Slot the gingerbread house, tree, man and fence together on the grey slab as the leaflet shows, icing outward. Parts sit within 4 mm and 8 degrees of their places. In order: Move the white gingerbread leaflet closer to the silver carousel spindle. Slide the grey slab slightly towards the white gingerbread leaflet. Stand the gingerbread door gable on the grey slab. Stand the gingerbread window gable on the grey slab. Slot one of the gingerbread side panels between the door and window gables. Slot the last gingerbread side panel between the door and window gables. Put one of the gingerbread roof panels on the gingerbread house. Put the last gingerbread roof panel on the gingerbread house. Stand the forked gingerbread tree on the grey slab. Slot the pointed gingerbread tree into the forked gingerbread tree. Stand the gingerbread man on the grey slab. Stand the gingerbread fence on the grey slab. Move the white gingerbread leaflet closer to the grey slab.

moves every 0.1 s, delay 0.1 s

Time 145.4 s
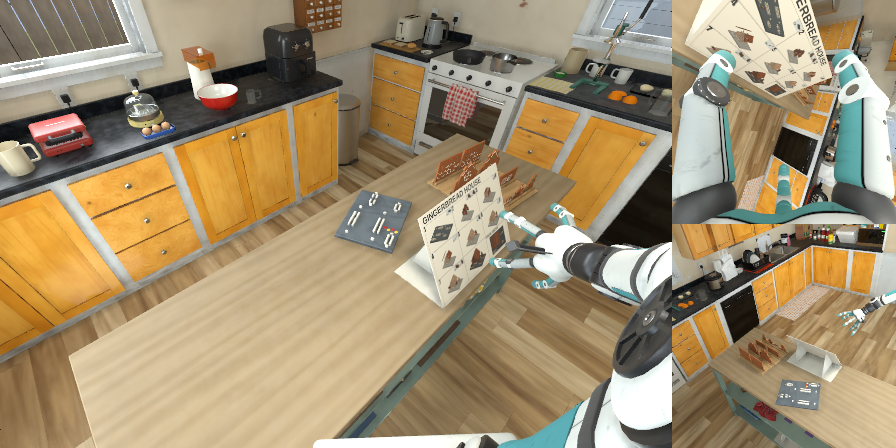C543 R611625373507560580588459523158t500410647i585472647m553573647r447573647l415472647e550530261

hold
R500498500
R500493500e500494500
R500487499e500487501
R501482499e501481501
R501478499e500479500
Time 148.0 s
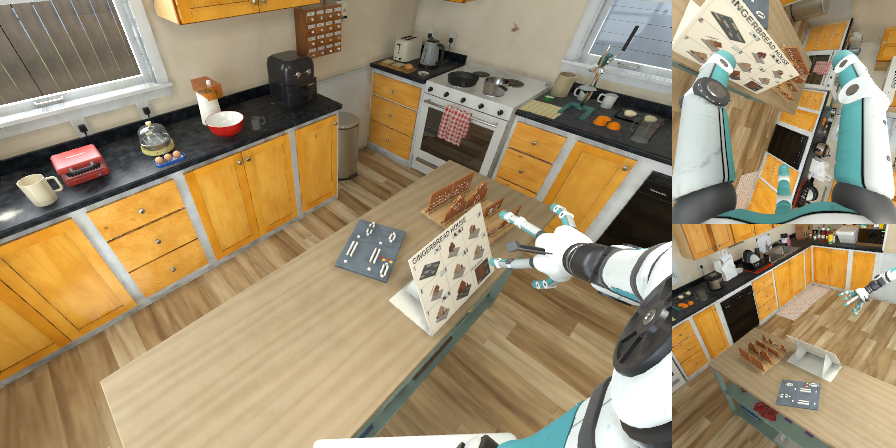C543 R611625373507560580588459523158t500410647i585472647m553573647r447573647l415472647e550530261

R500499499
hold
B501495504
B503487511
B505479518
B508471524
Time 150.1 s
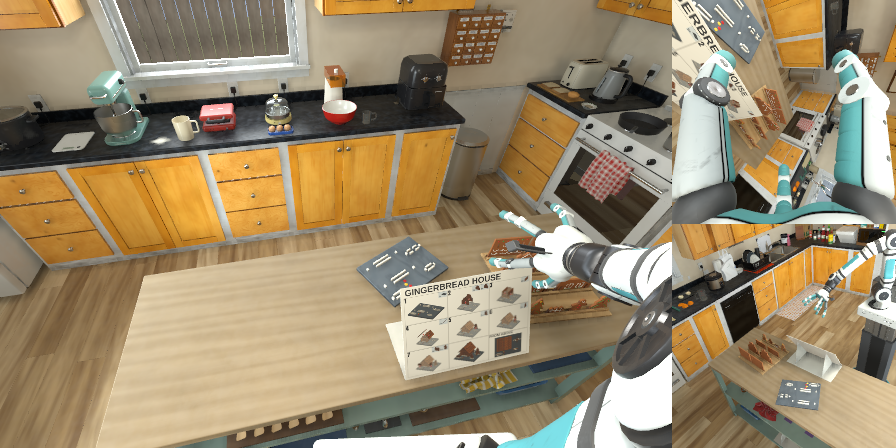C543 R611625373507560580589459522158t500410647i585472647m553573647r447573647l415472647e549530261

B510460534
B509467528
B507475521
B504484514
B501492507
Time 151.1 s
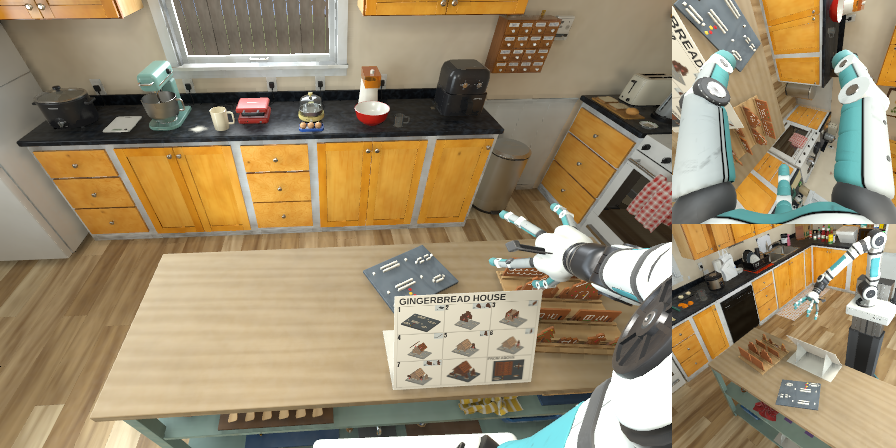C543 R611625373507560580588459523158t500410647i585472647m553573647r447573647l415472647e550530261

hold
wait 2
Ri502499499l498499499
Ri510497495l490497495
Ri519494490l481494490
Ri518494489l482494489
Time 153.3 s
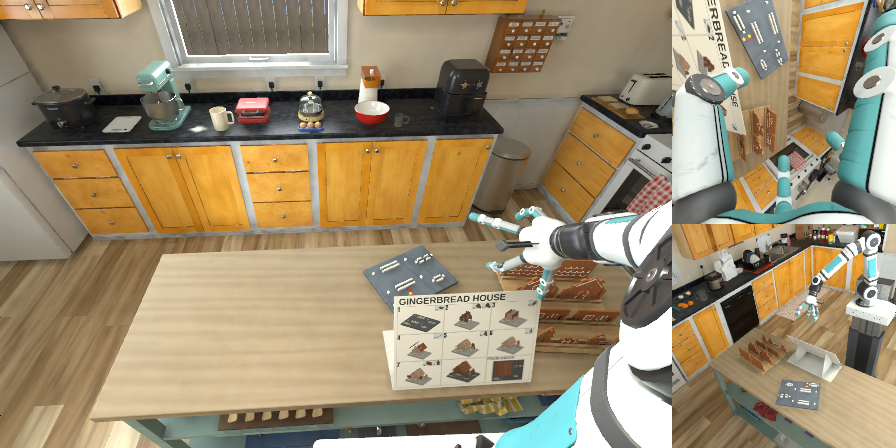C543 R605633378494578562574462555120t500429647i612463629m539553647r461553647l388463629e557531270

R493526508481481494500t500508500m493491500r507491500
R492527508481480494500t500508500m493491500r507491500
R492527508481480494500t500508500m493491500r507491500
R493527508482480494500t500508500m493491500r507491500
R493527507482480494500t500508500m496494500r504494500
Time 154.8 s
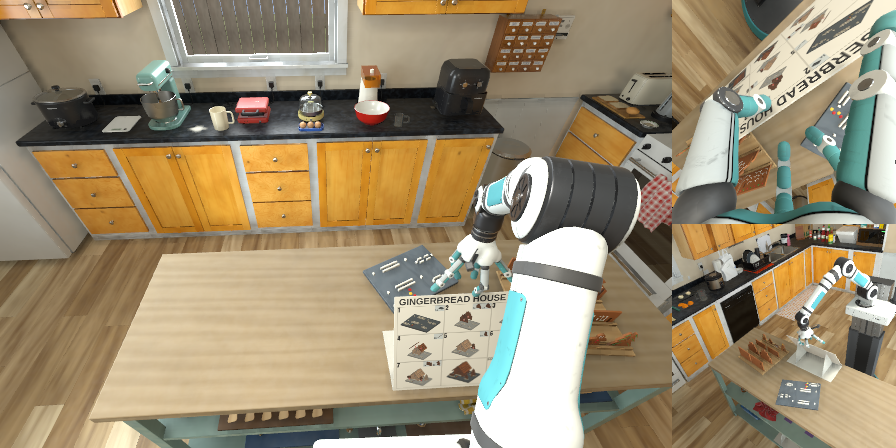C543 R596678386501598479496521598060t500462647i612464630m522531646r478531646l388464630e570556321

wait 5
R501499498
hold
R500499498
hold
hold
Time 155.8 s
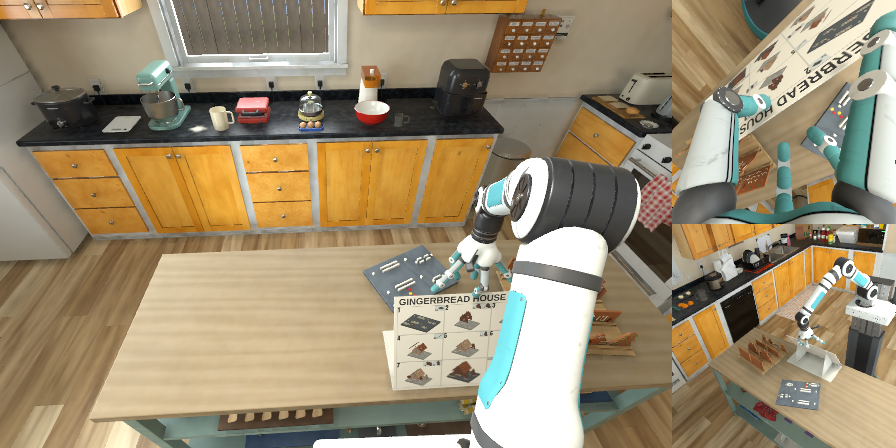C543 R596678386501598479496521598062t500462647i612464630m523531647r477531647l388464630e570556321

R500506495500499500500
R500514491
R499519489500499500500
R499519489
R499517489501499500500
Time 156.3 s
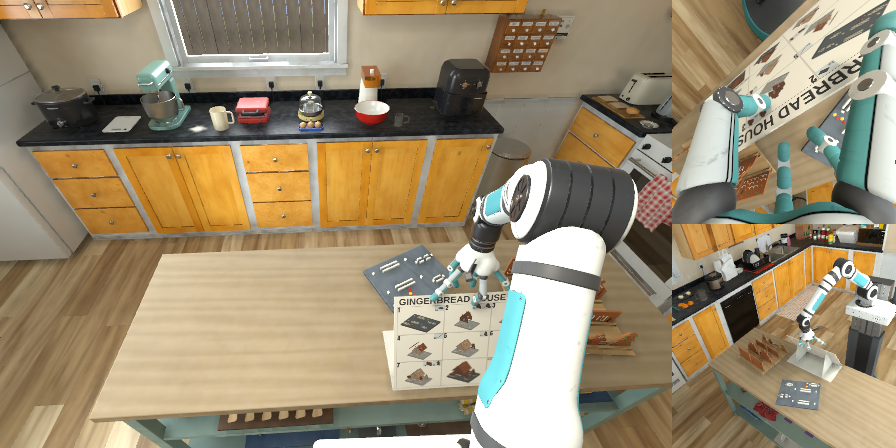C543 R595685383501598479495521598062t500462647i612464630m523531647r477531647l388464630e570557322

R499514491
R500510493
R500506496
R500503497
R500500498500499500500
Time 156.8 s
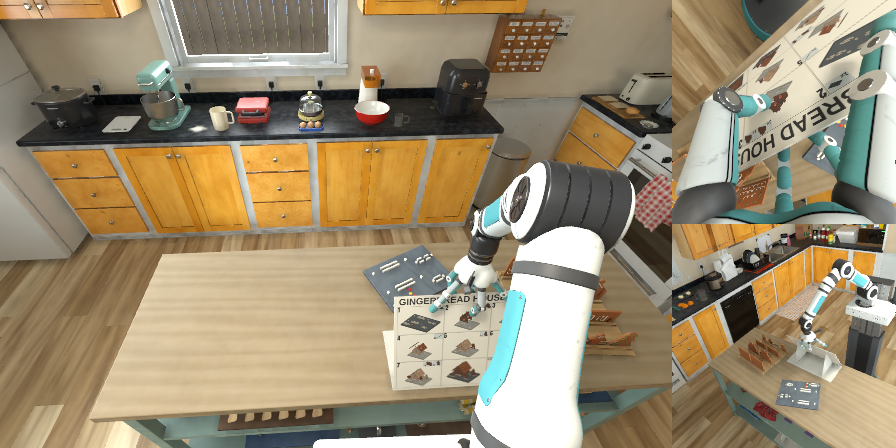C543 R595691379501598480494520598062t500462647i612464630m523531647r477531647l388464630e571558323

hold
R500499499500500500500
Rt500502500m499499500r501498500
Rt500505500m497496500r503496500
Rt500505500r503496500
Rt500505500m497496500r503496500
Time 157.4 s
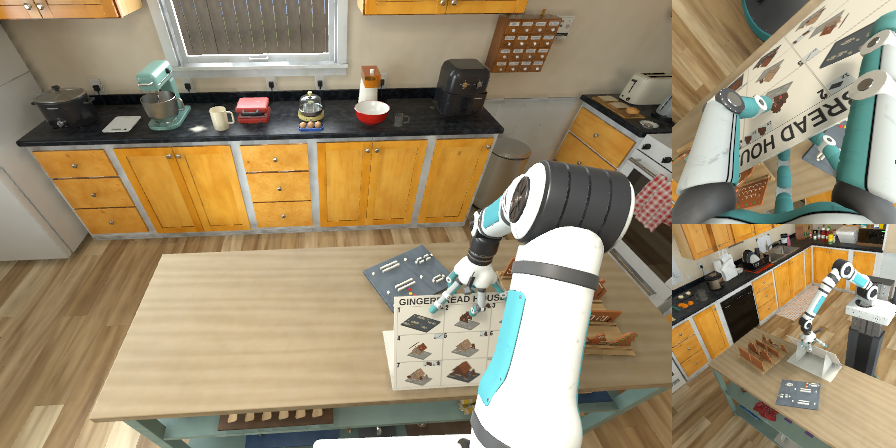C543 R595691379501598479493521598056t500465647i612464630m521529647r479529647l388464630e571559323

Rt500505500m497496500r503496500
Rt500505500m497496500r503496500
Rt500505500m497496500r503496500
Rt500505500m497496500r503496500
Rt500505500m497496500r503496500
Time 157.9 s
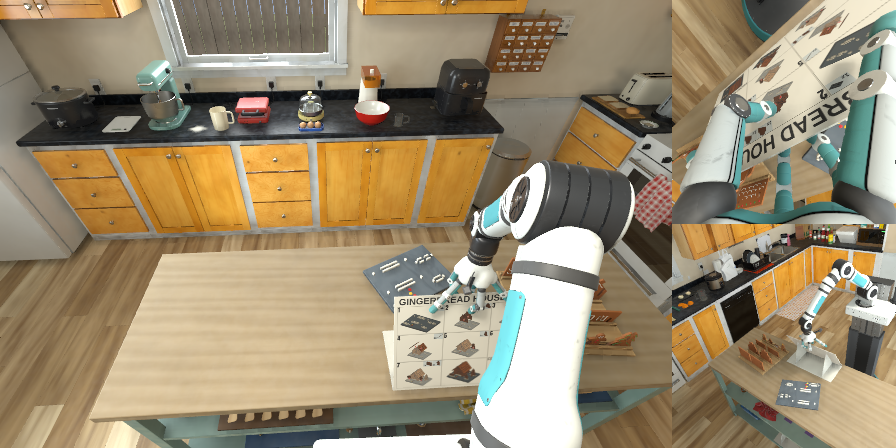C543 R595691379501598479493521598041t500473647i612464630m517524647r483523647l388464630e571559323

Rt500505500m497496500r503496500
Rt500505500m497496500r503496500
Rt500505500m497496500r503496500
Rt500505500m497495500r503495500
Rt500505500m497495500r504495500
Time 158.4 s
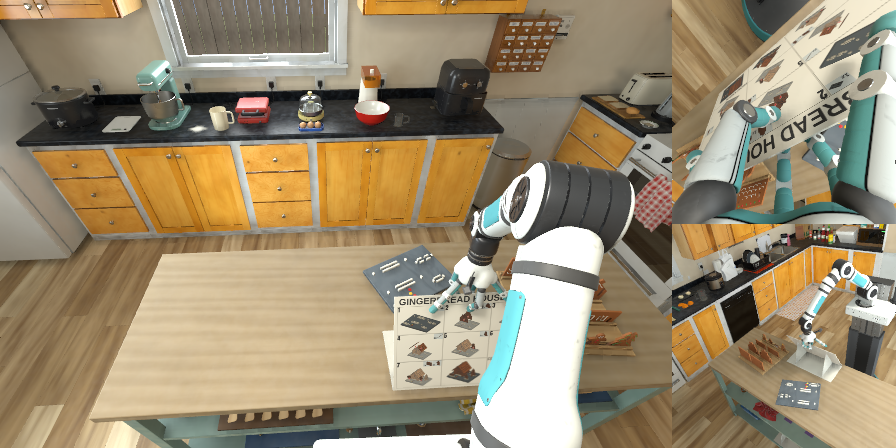C543 R595691379501598479493521598026t500481647i612464630m513518647r487518647l388464630e571559323

Rt500505500m496495500r504495500
Rt500505500m496495500r504495500
Rt500505500m496495500r504495500
Rt500505500m496495499r504495499
Rt500505500m496495499r504494499
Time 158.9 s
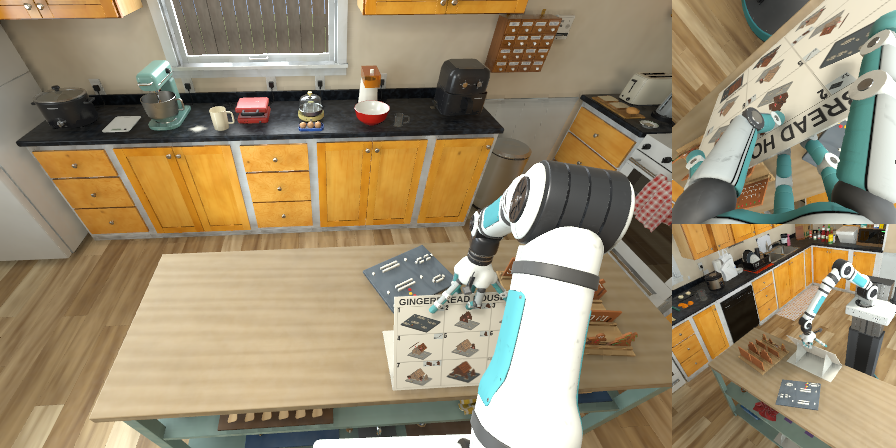C543 R595691379501598479493521598009t500488647i612464630m508511647r492510647l388464630e571559323

Rt500500499m496495499r504494500
Rm495495501r505494501
Rt500503499m495495501r504496500
Rt500514493i499500501m492492492r508491491l501500501
Rt500523485i497501503m487485483r514484482l503501503
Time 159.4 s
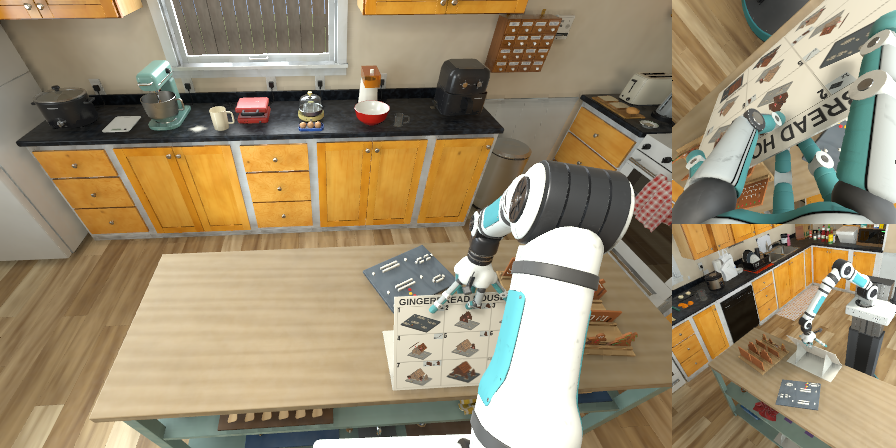C543 R595691379501598479493521598002t500490647i612464630m506506650r494505650l388464630e571559323

Rt500528478i494502506m484480477r517479477l506502506
R500498498t500525481i492503506m484479479l508503506
R500496492i493502505l507502505
R500493485t500523483i494502504l506502504
R501491478i494502504l506502504
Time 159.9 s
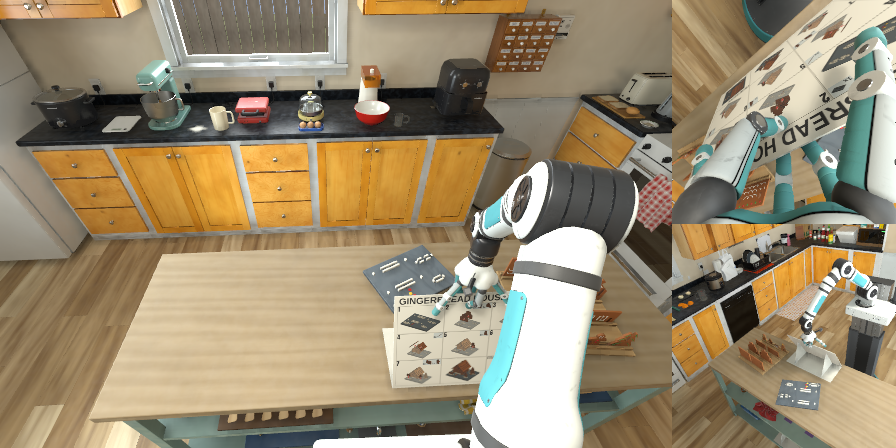C543 R595690377501598479493521598000t500494645i603467637m506507647r495507647l397467637e571558322

R501490474i494502504l506502504
R502488469i493502504l507502504
R502485467i493502504l507502504
R501474474
R498462486t500524482i495502502m484480481l505502502
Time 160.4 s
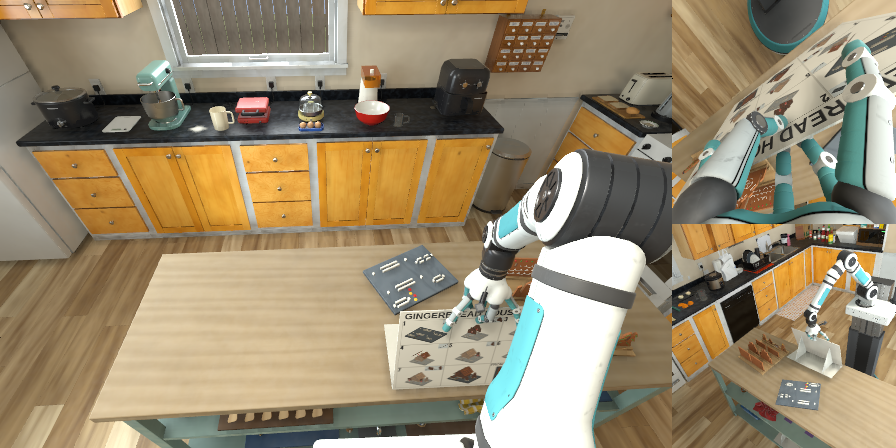C543 R596684362501598480493520598000t500494645i593469643m506506647r495506647l407469643e570549312

R486466495
R471477499
R459488501
R451495501
R448499500
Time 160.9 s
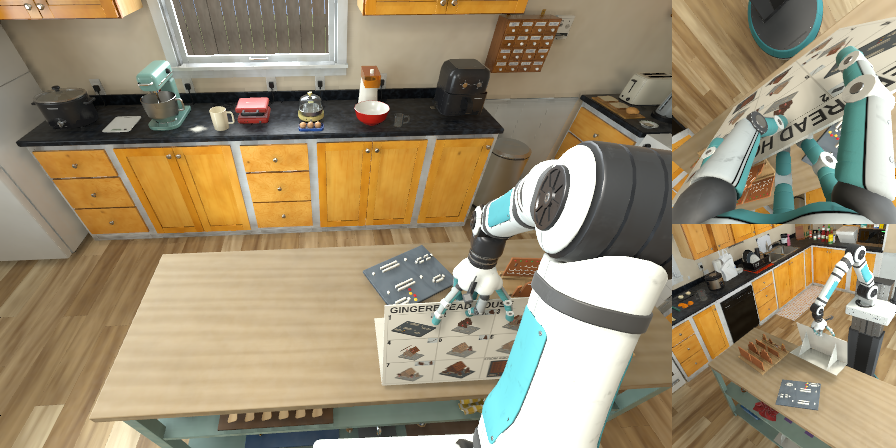C543 R582671360502598480493521598000t500494645i589471645m505506647r495506647l411471645e563541301

R449499500
R450498500
R449498500500501501500
R449499500
R449499501
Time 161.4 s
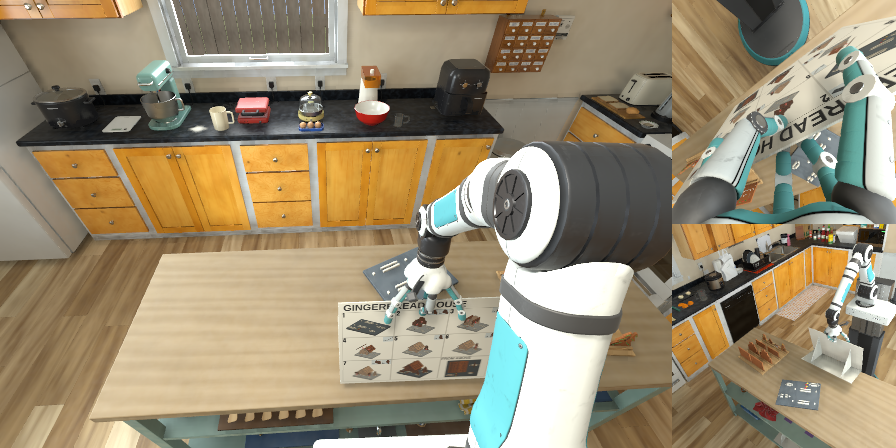C543 R554671361502598479494521598000t500494645i589471645m505506647r494506647l411471645e552539300

R450498501
R450498501
R450499501
R450499501
R450498501
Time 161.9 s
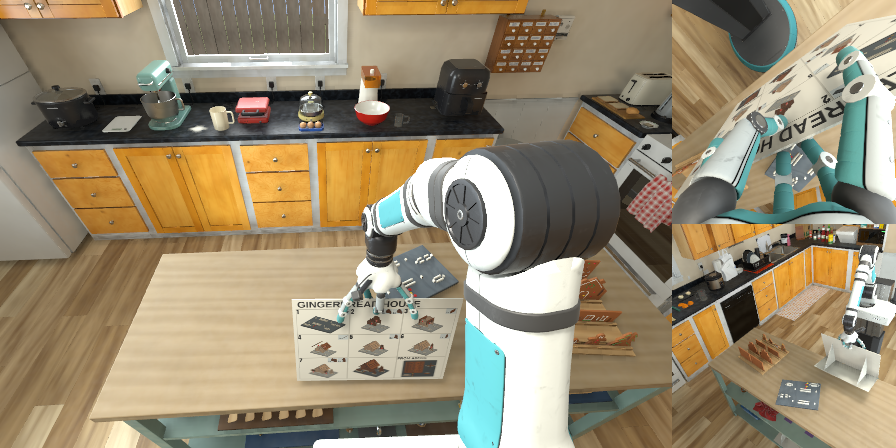C543 R526671361502598479494521598000t500494645i589471645m505506647r495506647l411471645e543540301

R450498500
R450498500
R450498501500501501500
R450499501
R450499500
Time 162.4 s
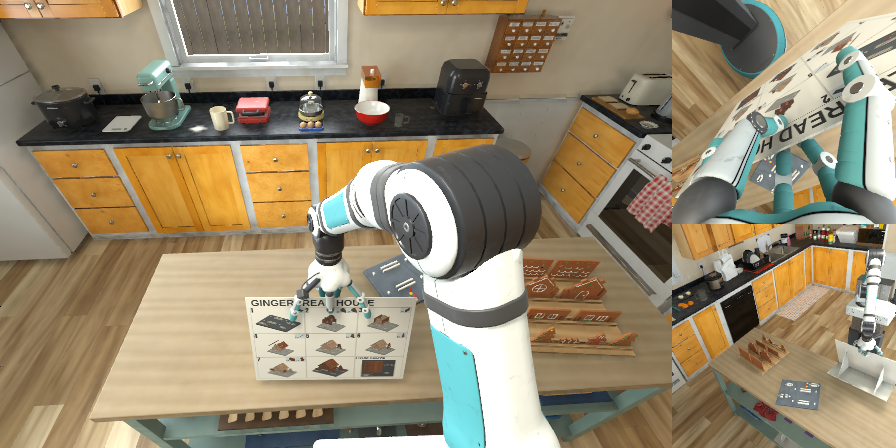C543 R497671361502598479495521598000t500494645i589471645m505506647r495506647l411471645e532543304

R450498500
R451498501
R452498501
R455499500t500525481m484481482r517479480
R462503499
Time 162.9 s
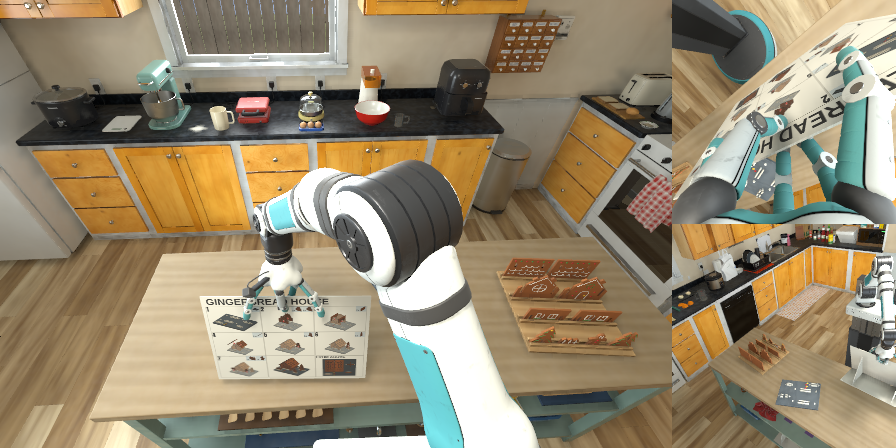C543 R470671362502598479495521598000t500494645i589471645m505506647r495506647l411471645e519550307

R471509500
R484516500
R496520499
R502518499
R502512499
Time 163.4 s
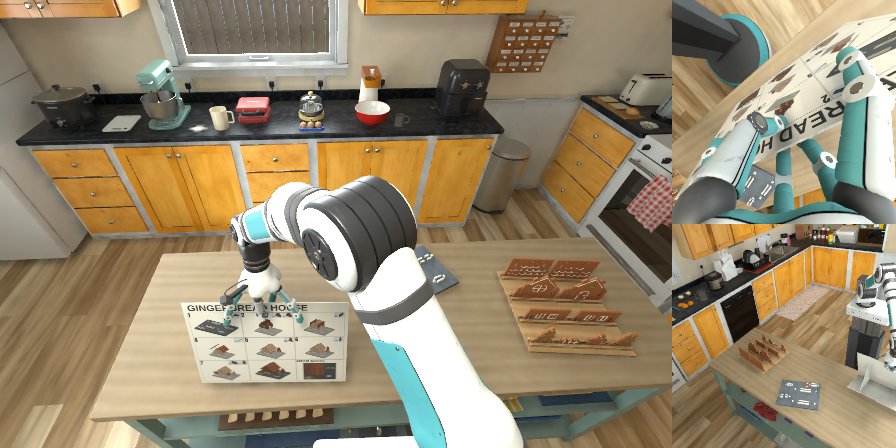C543 R459680361501598479495521598000t500494645i589471645m505506647r495506647l411471645e511557310

R502506499
hold
hold
hold
hold
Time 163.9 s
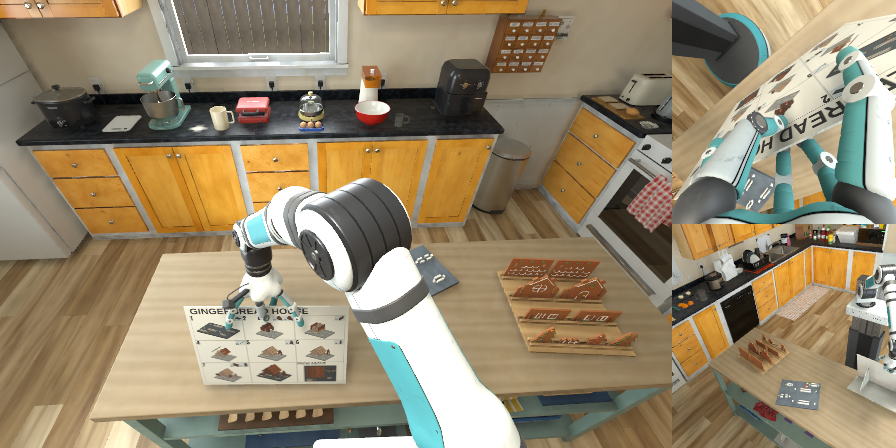C543 R459683362501598479495521598000t500494645i589471645m505507647r495506647l411471645e510559312

hold
hold
R502497499
hold
hold
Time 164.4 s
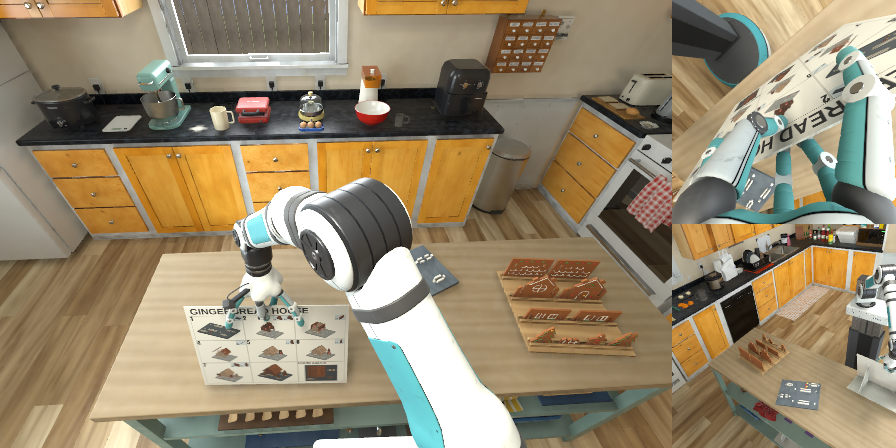C543 R459682362501598479495521598000t500494645i589471645m505507647r495506647l411471645e510559312

hold
R501500499
R501501499
R501501499
hold
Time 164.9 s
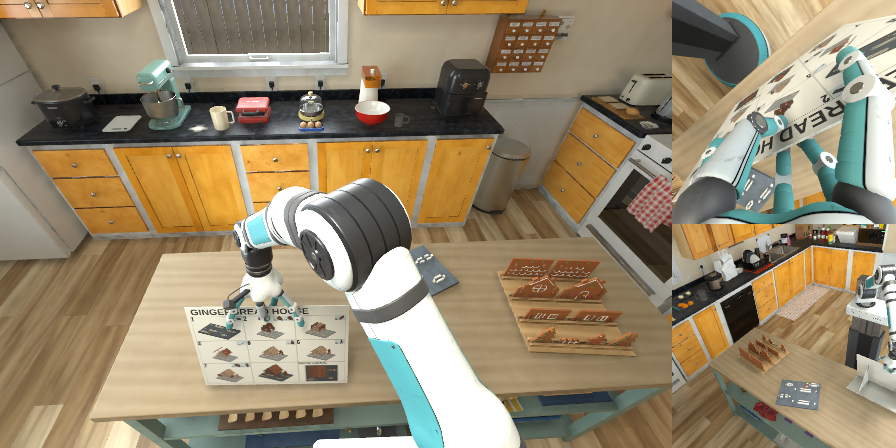C543 R459683362501598479495521598000t500494645i589471645m505507647r495506647l411471645e510559312

R501499499
R501499500
R501500504
R501502510
R501504516
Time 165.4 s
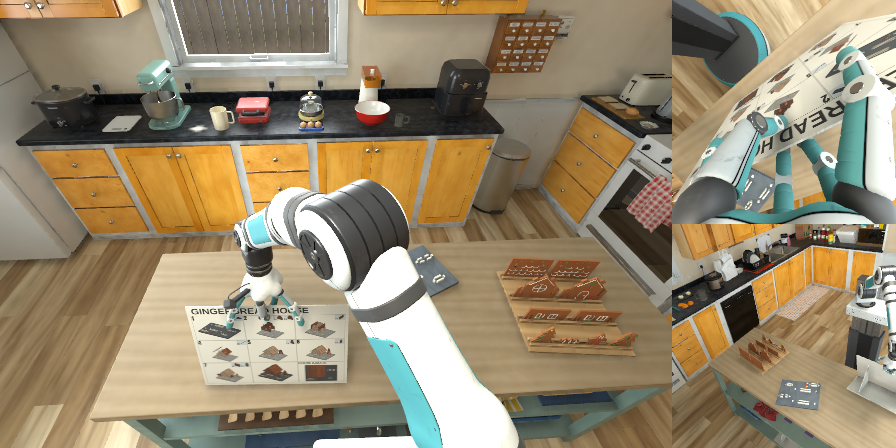C543 R459684363501598479495521598000t500494645i589471645m505507647r495506647l411471645e510560313

R501505519
R501505520
R501506520
R501506518
R500506517
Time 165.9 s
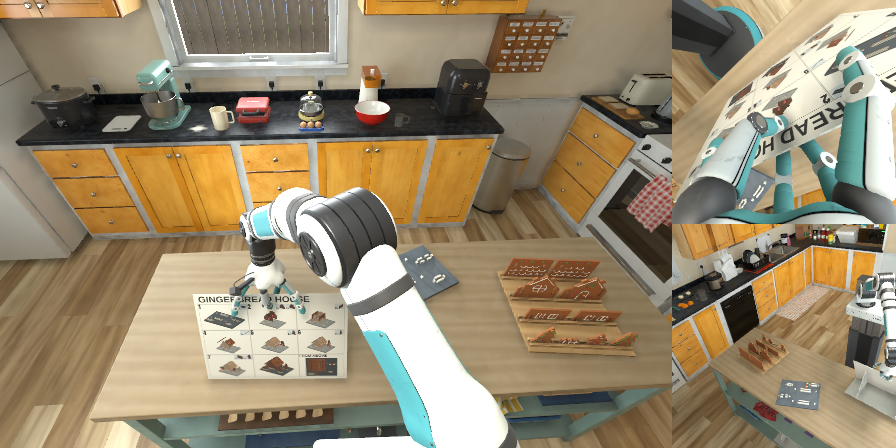C543 R458688374501598479495521598000t500494645i589471645m505507647r495506647l411471645e508568319

R500505514
R501504511
R501502505r518477479
hold
hold
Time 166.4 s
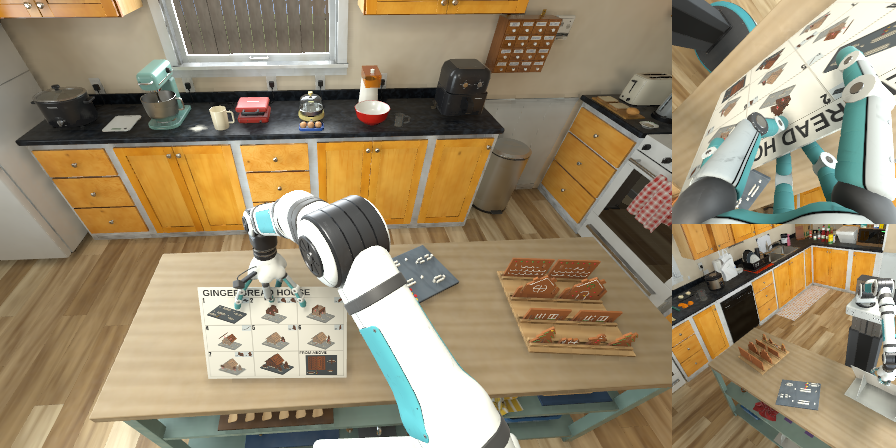C543 R458691380501598479495521598000t500495645i589471645m505507647r495507647l411471645e507574323

hold
hold
R501499499
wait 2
R501500498t500512492m492489492r510487490
Rt500499500m500499500r500499500
Rm500501500r499500500
Rm500500499r500500499
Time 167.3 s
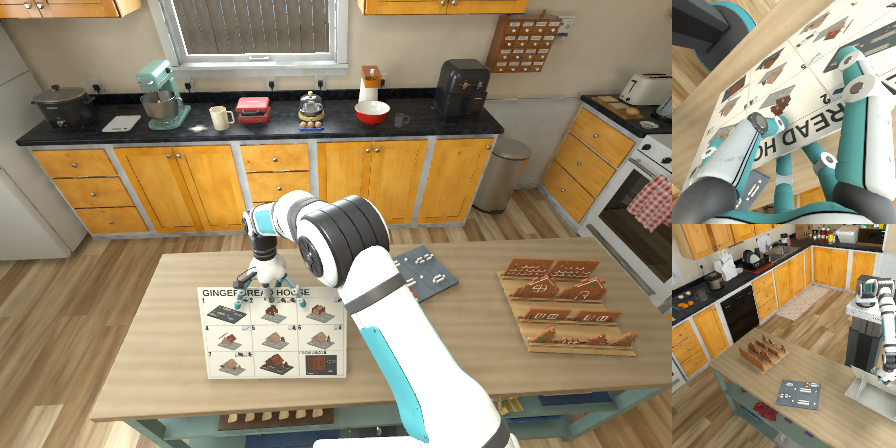C543 R458691381501598479495521598002t500494645i589471645m506508648r494508648l411471645e507574323

R501499499t500500499m500500499r500500499
Rt500498500i502499499m500500499r500500499l498499499
Rt500494500i503499499m502503499r498503499l497499499
Rt500488501i513496493m504505499r495506498l487496493
Rt500487501i516495490m506507499r494508498l484495490
Rt500488501i515495490m508510499r492511498l485495490
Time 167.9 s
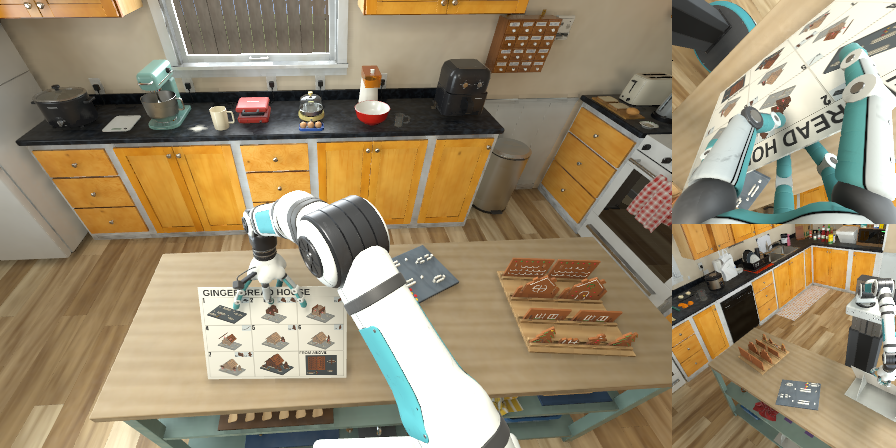C543 R458691380501598479495521598013t500487645i594470643m508513647r491512647l406470643e507574323

Rt500489501i510497492m509511499r491512499l490496492
Rt500489501i507498494m507509500r493509501l493498494
Rt500490501i505498496m505507501r495507502l495499496
Rt500494500r498503501
Rl499499499
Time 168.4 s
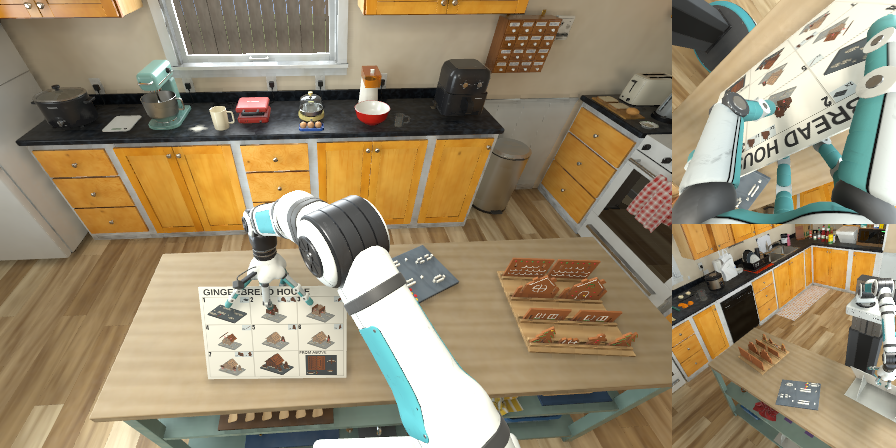C543 R458691381501598479495521598048t500468647i611464630m519526646r481526646l389464630e507574323

hold
R501496500
R501491502
R501485504
R501480506
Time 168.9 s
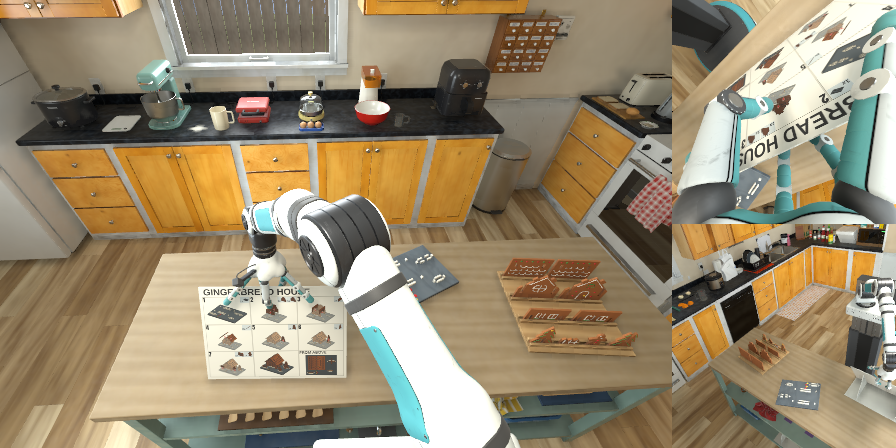C543 R458689382501598479495521598052t500466646i613463629m520528647r480527647l388463629e508573323

R501476508
R501475509
R501475507
R501476503
R502482499
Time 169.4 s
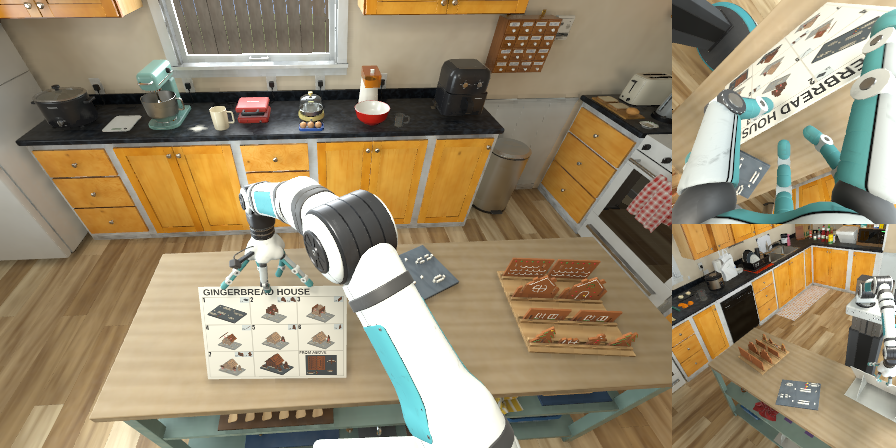C543 R457676386501598479495521598053t500466646i613463629m520528647r480528647l388463629e509571323

R502491498
hold
hold
R501492502t500498500m501502500r499502500
R503484505t500495500m503504500r497504500
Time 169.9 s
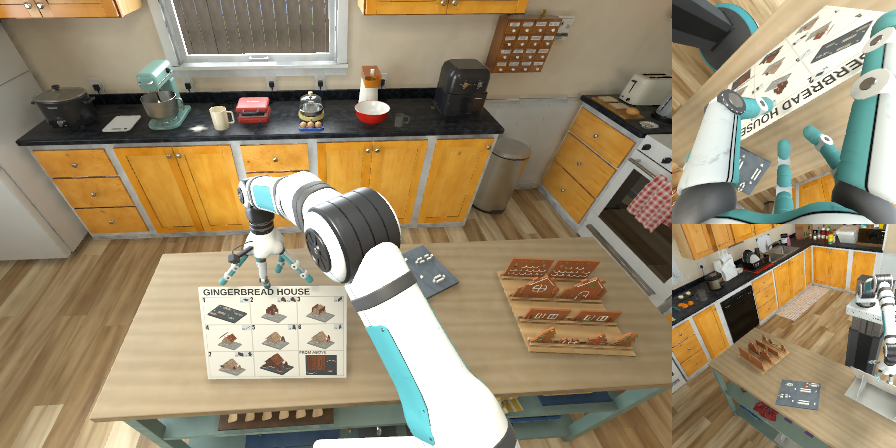C543 R458673386501598479495521598053t500466646i613463629m520528647r480528647l388463629e510569322

R510482513501501500500t500492500m505507500r495507500
R518485521t500490500m506508500r494509500
R529493526501503501500t500489500m507509500r493509500
R539502526502504501500t500489500m507509500r493509500
R544508524503506501500t500489500m507510500r493509500
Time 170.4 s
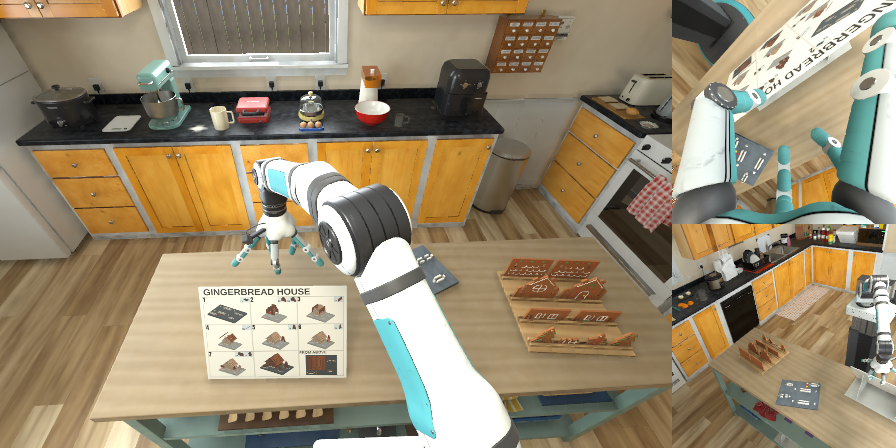C543 R467667397500598481498519598079t500452647i613463629m528538647r472538647l388463629e514570325

R546512521504507501500t500489500m507510500r493510500
R546515520504508502500t500489500m507510500r493510500
R546517519504509502500t500489500m507509500r493510500
R546519517505509501500t500489500m507509500r493509500
R546520516505509501500t500489500m507509500r493509500
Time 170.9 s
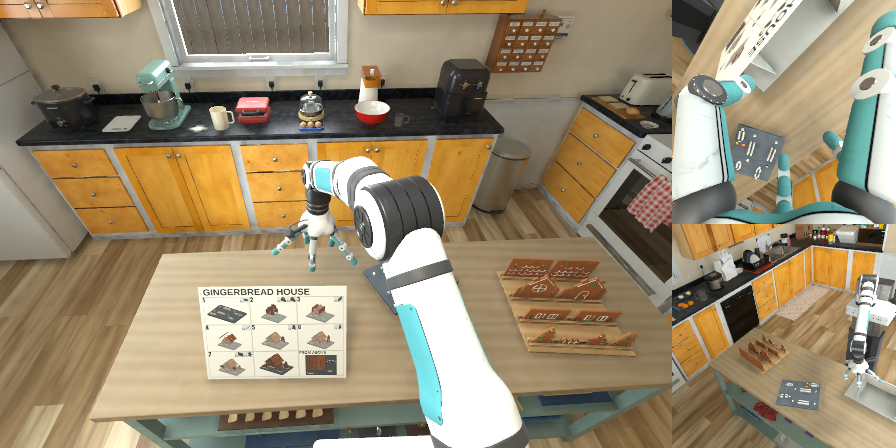C543 R491675410494599488512513598115t500434647i613463629m538552647r462553647l388463629e525569330

R546520516505509502500t500489500m507509500r493509500
R546521516505509502500t500488500m507509500r494509500
R545521515505509501500t500491500m506508499r494508499
R545522514505509501500
R545523514505509502500t500498500
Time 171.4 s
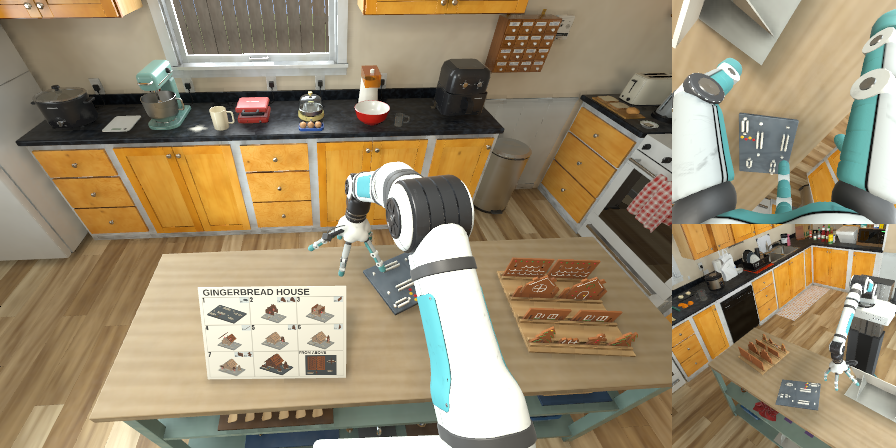C543 R515687419490599497529505596148t500417647i613463629m548566647r452566647l388463629e536571334

R545524514505509502500
R544524513505509501500r500501500
R544524513505509501500
R544525513505509502500
R544525513505509502500
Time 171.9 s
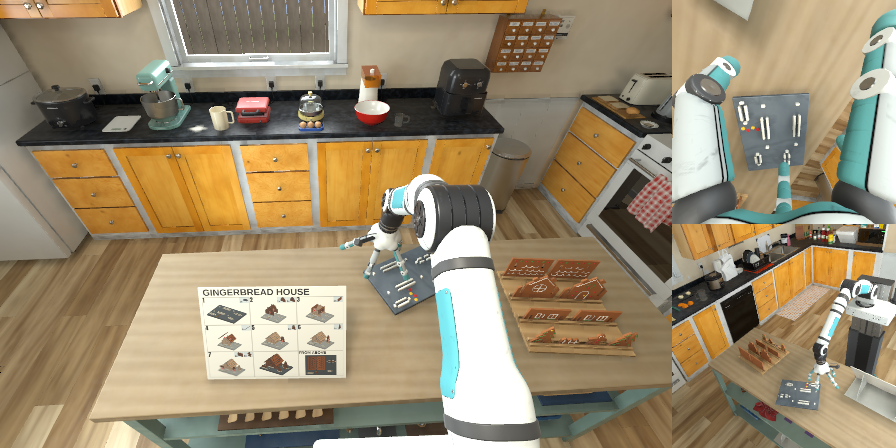C543 R539701428487599508545499589152t500416647i613463629m549567646r451568646l388463629e548579340

R544526512505509501500
R543527512505509501500
R542528511504508502500
R542528511504507501500
R541528511504506501500
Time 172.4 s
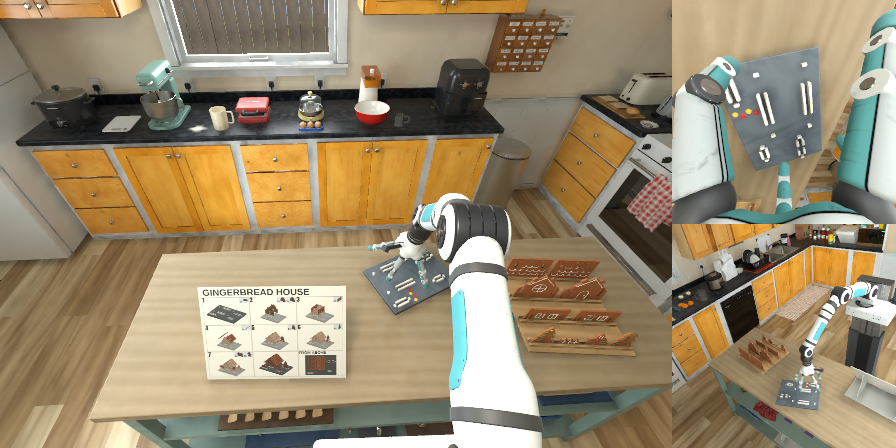C543 R562717436485597517559494581152t500416647i613463629m549567646r451568646l388463629e560591345

R538528510503504501500
R531527508502503500500
R523525506
R513521503
R506516500
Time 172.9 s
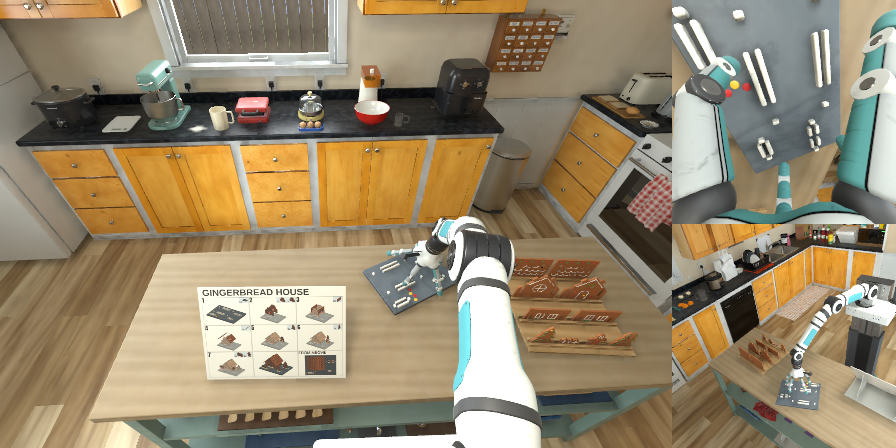C543 R579732442486597521563492577152t500416647i613463629m549567646r451568646l388463629e569610347

R502508499
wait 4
R500499499
hold
hold
hold
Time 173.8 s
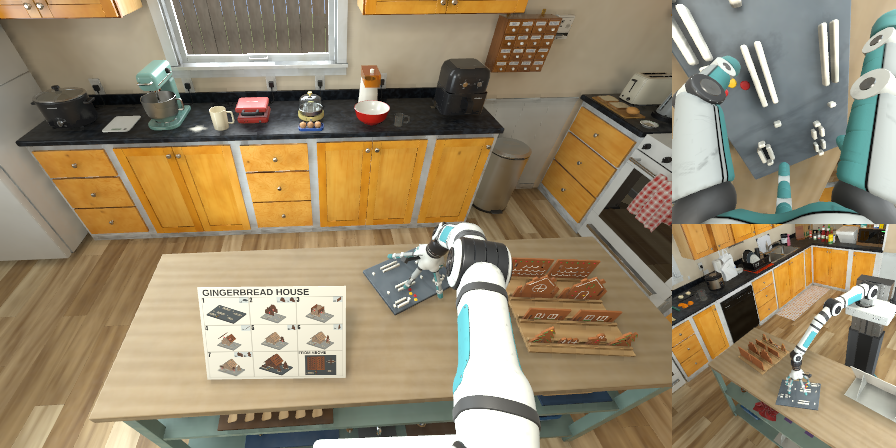C543 R580736442486597522563492577152t500416647i613463629m549567646r451568646l388463629e570615347

R498504499
R497510499500501501500
R498513498
R500512498500500500500
R500508499
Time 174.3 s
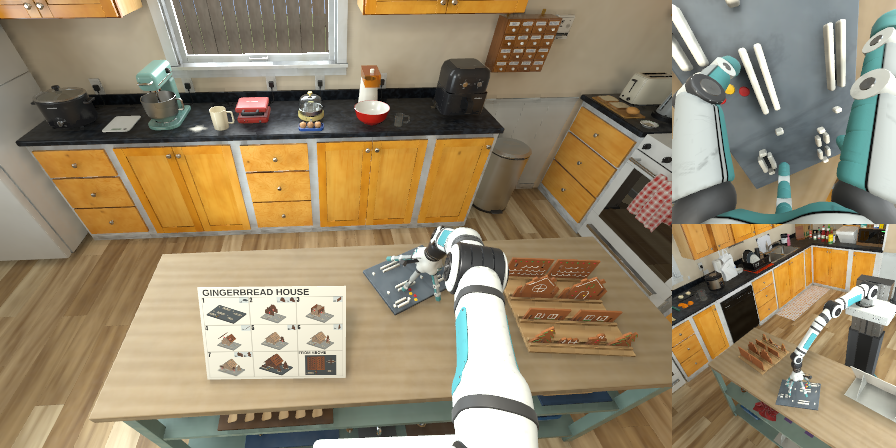C543 R579740442485597522564493576152t500416647i613463629m549567646r451568646l388463629e570619347

R500506499
R501503499500501500500
R501502498500502500500
R500499499500503500500
R500499499500503500500
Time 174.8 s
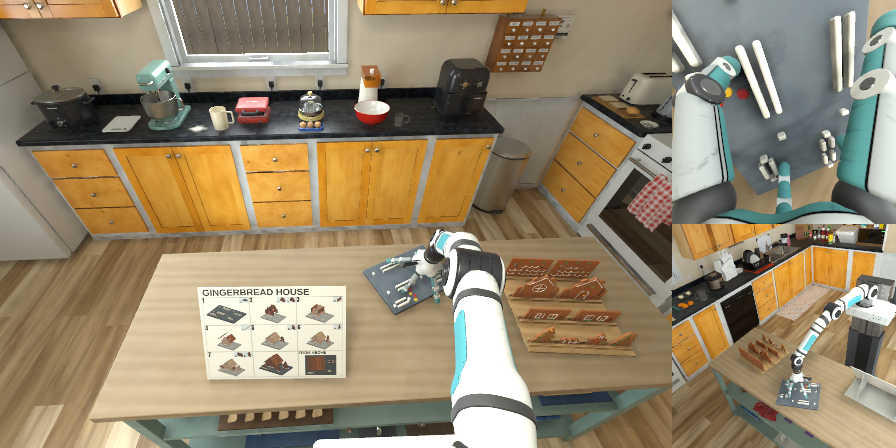C543 R579743442486597522565493575152t500416647i613463629m549567646r451568646l388463629e570623347

R500499498500503500500
R500499496500503500500
R500499496501504500500
R500499495500505500500r499499500
R499499493500506500500
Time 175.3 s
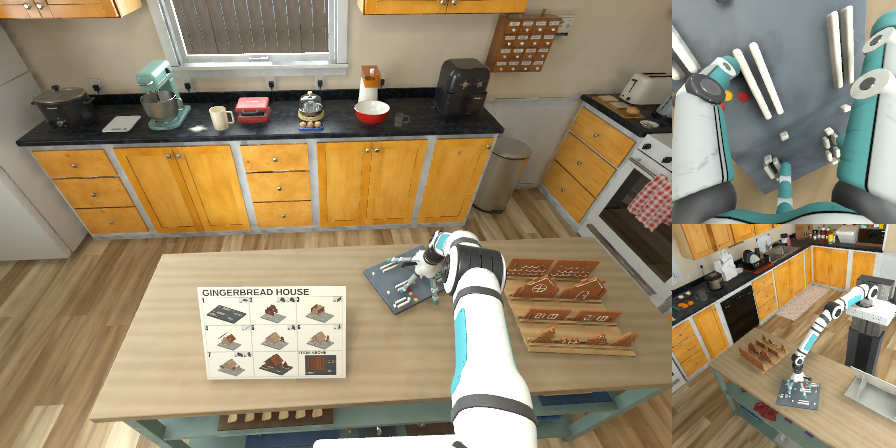C543 R579743441488597523570492571152t500416647i613463629m549567646r454570646l388463629e570620347

R499499492500506501500
R499500491500507501500r495497501
R499500489499509500500r492496501
R499501488499510500500r489495500
R498502487499510501500r484494500
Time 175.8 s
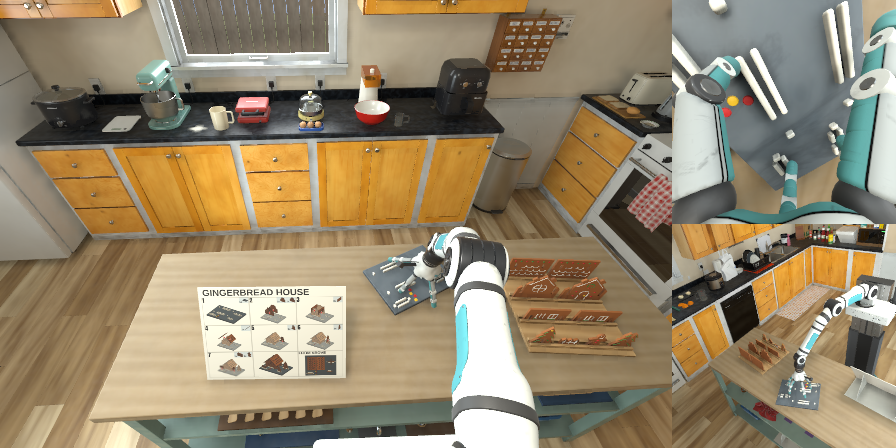C543 R579742439490596525577491564150t500416647i613463629m549567646r464573647l388463629e569615347

R499502487498511502500r481494499
R499503486498512502500r477494498
R499504486498512501500r474495497
R499505487498511501500r475496496
R499504488498510502500r479498497
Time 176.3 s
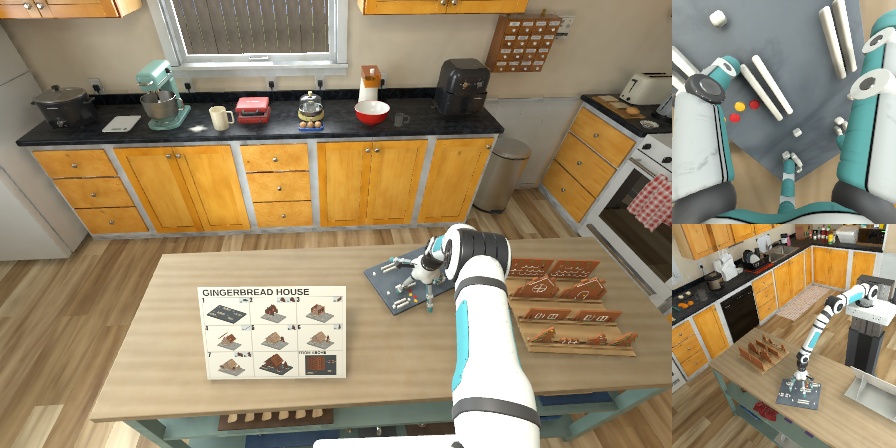C543 R578742435494596526585490553149t500416647i613463629m549567646r461569647l388463629e568610347

R500504488499510502500r477499496
R501502493500508502500r489501498
R500499496499506501500r503501501
R500499496499504500500r509501502
R499499497500503500500r510501502
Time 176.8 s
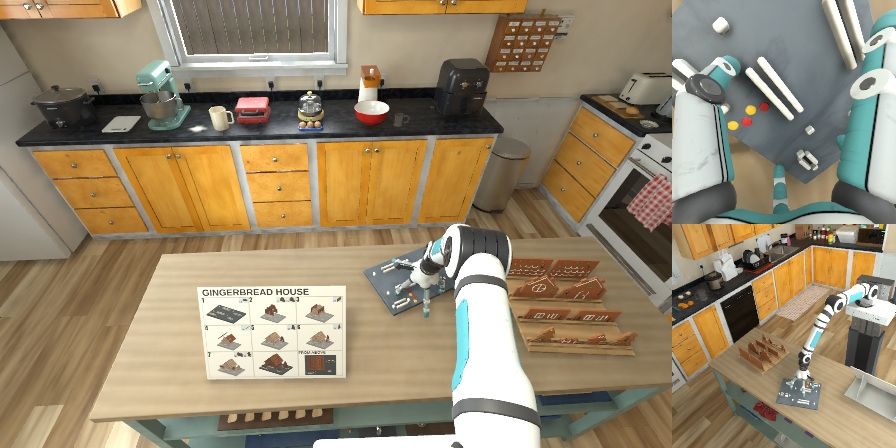C543 R578743432496597525591493541155t500416647i613463629m549567646r443567645l388463629e567608347

Rr506500501
Rr504499501
Rr503499501
hold
R500498499t500501500m498498500r502498500
R500491499t500505500m496495500r503495500
R501484499500499500500t500508500m495493500r504493500
